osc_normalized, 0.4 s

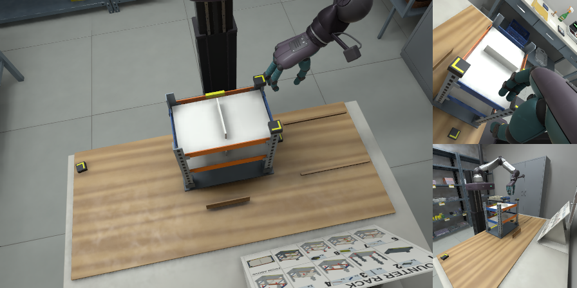R 442 106 336, 0 -1 -100, 0 -100 1, 42, tips 15 18 124, 24 75 125, 6 76 125, -10 40 66, -22 39 59. Base. Camera 932 -136 992, -47 4 -88, 19 98 -5

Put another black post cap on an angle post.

[-0.034, 0.119, -0.571, 0.000, 0.000, 0.000, 0.12, 0.000, 0.000, 0.000, 0.000, 0.000, 0.000, 0.000, 0.000, 0.000, 0.000, 0.000, 0.000, 0.000, 0.000, 0.000, 0.000, 0.000, 0.000]
